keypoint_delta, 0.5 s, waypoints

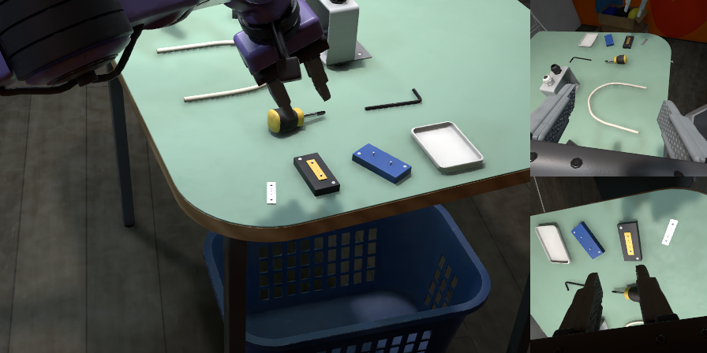R 61 604 926, 32 92 22, -87 38 -32, 40. L -181 479 1322, 57 51 -65, -82 30 -48, 94. Camera 746, 1 62 78, 100 -2 0

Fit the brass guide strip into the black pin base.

R492493494504496504505499504 L500500499501500501501500501
